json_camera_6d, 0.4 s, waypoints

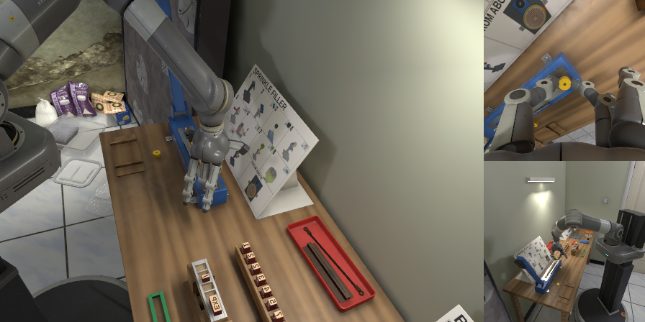R -87 50 1087, -6 74 67, -35 61 -71, 18, tips 0 -21 175, 30 105 172, 0 20 178, -30 97 176. Base. Camera 868, 6 -74 -67
{"arm": {"position": [-0.087, 0.050, 1.087], "rotation": [0.935, 0.272, -0.226, -0.350, 0.612, -0.710], "gripper": 0.018, "thumb": [0.000, -0.021, 0.175], "index": [0.030, 0.105, 0.172], "middle": [0.000, 0.020, 0.178], "ring": [-0.030, 0.097, 0.176]}, "base": [0.000, 0.000, 0.000]}

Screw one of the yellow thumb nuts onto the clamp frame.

{"arm": {"position": [-0.087, 0.053, 1.089], "rotation": [0.860, 0.376, -0.345, -0.507, 0.554, -0.660], "gripper": 0.004, "thumb": [0.000, -0.010, 0.171], "index": [0.030, 0.104, 0.172], "middle": [0.000, 0.001, 0.170], "ring": [-0.030, 0.097, 0.176]}, "base": [0.000, 0.000, 0.000]}
